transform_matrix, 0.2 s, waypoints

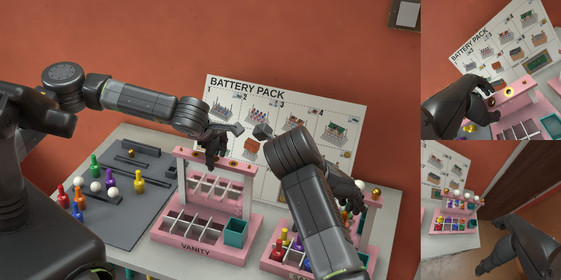R 459 -293 343, -1 0 -100, 96 -26 0, 96, tips 15 -12 123, 21 106 124, 4 106 125, -13 107 122, -28 104 102. L 569 77 211, 2 -1 -100, -92 -39 -1, 43, tips 15 -17 124, 23 -76 126, 6 -76 125, -10 -41 62, -22 -39 58. Camera -201 -626 1039, 59 55 -59, 68 -73 -1
right matrix: 0.262 0.965 -0.005 0.459 0.965 -0.262 -0.002 -0.293 -0.003 -0.004 -1.000 0.343; gripper: 0.096; thumb: 0.015 -0.012 0.123; index: 0.021 0.106 0.124; middle: 0.004 0.106 0.125; ring: -0.013 0.107 0.122; little: -0.028 0.104 0.102
left matrix: 0.386 -0.922 0.019 0.569 -0.922 -0.387 -0.010 0.077 0.017 -0.014 -1.000 0.211; gripper: 0.043; thumb: 0.015 -0.017 0.124; index: 0.023 -0.076 0.126; middle: 0.006 -0.076 0.125; ring: -0.010 -0.041 0.062; little: -0.022 -0.039 0.058

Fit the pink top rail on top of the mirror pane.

right matrix: 0.262 0.965 -0.005 0.459 0.965 -0.262 -0.003 -0.293 -0.004 -0.004 -1.000 0.343
left matrix: 0.386 -0.922 0.020 0.569 -0.922 -0.386 -0.011 0.077 0.017 -0.014 -1.000 0.215; thumb: 0.015 -0.018 0.124; middle: 0.006 -0.076 0.126; ring: -0.010 -0.041 0.064; little: -0.021 -0.039 0.059
